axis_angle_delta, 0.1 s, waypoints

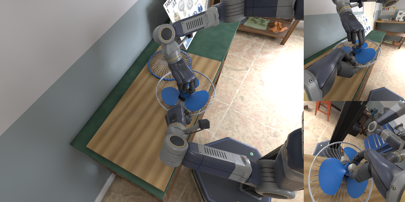R 413 -18 168, 0 0 -100, -92 40 0, 26, tips 15 27 124, 24 67 125, 6 68 125, -10 40 63, -21 39 57. L 352 92 147, -27 -54 -80, -76 63 -17, 0, tips 15 -38 124, 17 -52 125, 6 -44 64, -10 -42 57, -22 -42 52. Base. Camera 270 417 757, 34 -44 -83, -87 -48 -10

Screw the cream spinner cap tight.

right position: -0.1 0.0 0.0; rotation: 0.00 0.00 -1.00 41.6; gripper: 1.2; thumb: 0.1 0.9 -0.2; index: 0.0 -0.4 -0.1; middle: 0.0 -0.4 -0.1; ring: 0.0 0.0 -0.4; little: 0.1 0.1 -0.3
left position: 0.0 0.0 0.0; rotation: 0.56 -0.82 0.08 0.3; gripper: 0.0; thumb: 0.2 -0.7 -0.2; index: 0.2 0.8 -0.3; middle: 0.0 0.0 0.0; ring: 0.0 0.0 0.0; little: 0.0 0.0 0.0
base: 0.1 0.0 0.0
